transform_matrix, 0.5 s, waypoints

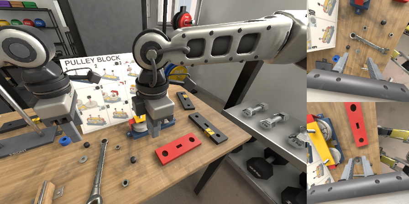R 340 1 132, 0 0 -100, -91 -42 0, 24. L 338 212 136, 0 0 -100, -91 -42 0, 54. Base. Head 0 36. Camera 127 0 379, 81 0 -58, -1 -100 0
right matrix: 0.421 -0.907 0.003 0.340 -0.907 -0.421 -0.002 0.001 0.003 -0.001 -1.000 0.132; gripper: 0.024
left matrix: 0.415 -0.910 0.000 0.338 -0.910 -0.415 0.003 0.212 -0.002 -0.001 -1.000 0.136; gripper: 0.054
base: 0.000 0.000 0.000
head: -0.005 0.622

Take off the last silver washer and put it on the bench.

right matrix: 0.422 -0.907 -0.003 0.276 -0.907 -0.422 0.002 0.020 -0.003 0.002 -1.000 0.050; gripper: 0.000
left matrix: 0.416 -0.910 0.002 0.405 -0.910 -0.416 0.000 0.104 0.000 -0.002 -1.000 0.137
head: -0.004 0.621
